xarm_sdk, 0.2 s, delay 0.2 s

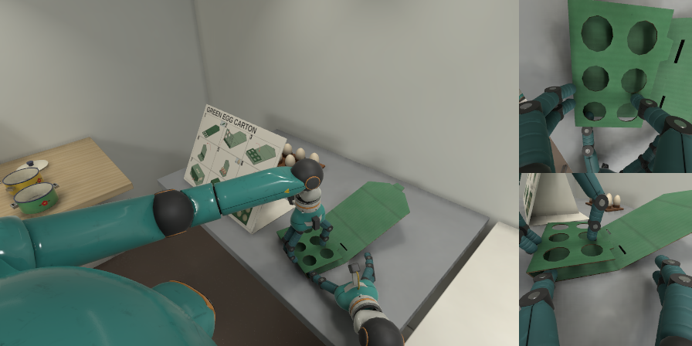R 528 -177 22, 84 44 -31, 50 -86 13, 126, tips 0 -75 146, 12 74 147, -12 74 147. L 549 -89 41, 5 -3 -100, 74 -67 6, 74, tips 0 43 146, 12 -47 146, -12 -49 146. Base. Camera -14 -229 644, 76 36 -54, 40 -92 -6
right.set_servo_cartesian([528.5, -176.6, 22.3, 156.7, -70.2, 52.0])
right.set_gripper_position(850)
right.move_thumb(0.0, -75.3, 145.6)
right.move_index(11.5, 73.7, 146.7)
right.move_middle(-11.5, 73.7, 146.7)
left.set_servo_cartesian([549.0, -88.8, 41.0, 176.5, -0.6, 47.7])
left.set_gripper_position(498)
left.move_thumb(0.0, 43.1, 145.6)
left.move_index(11.5, -46.9, 146.2)
left.move_middle(-11.5, -49.0, 146.4)
base.move(0.0, 0.0, 0.0)

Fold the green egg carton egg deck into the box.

right.set_servo_cartesian([528.7, -176.6, 21.9, 156.3, -70.1, 52.5])
right.move_thumb(0.0, -76.8, 145.0)
right.move_index(11.5, 73.6, 146.8)
right.move_middle(-11.5, 73.6, 146.8)
left.set_servo_cartesian([549.4, -89.2, 36.1, 174.7, -0.6, 47.7])
left.set_gripper_position(464)
left.move_thumb(0.0, 43.2, 145.6)
left.move_index(11.5, -42.2, 146.5)
left.move_middle(-11.5, -44.1, 146.4)
